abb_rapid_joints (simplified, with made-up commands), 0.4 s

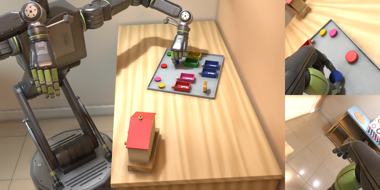R joints 124 38 -88 103 -96 102 -99, 472 -160 360, -1 0 -100, 94 -34 0, 96, tips 15 -12 123, 21 106 124, 4 106 125, -13 107 122, -28 104 102. L joints 92 111 -108 85 129 -74 -96, 231 567 37, 0 0 -100, -51 86 1, 13, tips 15 -27 124, 16 -66 125, 7 -45 63, -10 -41 57, -22 -41 52. Torso joints 326. Base. Camera 1395 -447 1000, -66 45 -61, 59 81 -4
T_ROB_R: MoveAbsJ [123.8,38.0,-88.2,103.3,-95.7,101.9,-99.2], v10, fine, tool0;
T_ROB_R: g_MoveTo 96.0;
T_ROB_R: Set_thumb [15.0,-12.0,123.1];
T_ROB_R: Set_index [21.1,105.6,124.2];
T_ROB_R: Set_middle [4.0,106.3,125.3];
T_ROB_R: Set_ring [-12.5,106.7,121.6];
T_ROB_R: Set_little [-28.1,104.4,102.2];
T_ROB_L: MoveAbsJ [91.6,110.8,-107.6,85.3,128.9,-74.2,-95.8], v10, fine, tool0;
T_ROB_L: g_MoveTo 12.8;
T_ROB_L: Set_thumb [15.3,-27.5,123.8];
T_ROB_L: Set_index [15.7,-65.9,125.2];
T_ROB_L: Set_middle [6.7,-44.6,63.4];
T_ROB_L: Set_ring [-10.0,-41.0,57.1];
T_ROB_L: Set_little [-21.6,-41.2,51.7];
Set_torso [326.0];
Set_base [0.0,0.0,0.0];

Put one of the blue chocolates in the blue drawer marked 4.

T_ROB_L: MoveAbsJ [90.3,108.2,-100.3,83.5,126.8,-66.3,-74.2], v200, fine, tool0;
T_ROB_L: g_MoveTo 0.0;
T_ROB_L: Set_thumb [16.3,-40.2,120.7];
T_ROB_L: Set_index [17.2,-54.0,121.3];
T_ROB_L: Set_middle [6.7,-44.9,62.7];
T_ROB_L: Set_ring [-10.5,-41.5,56.8];
T_ROB_L: Set_little [-21.2,-41.1,51.6];
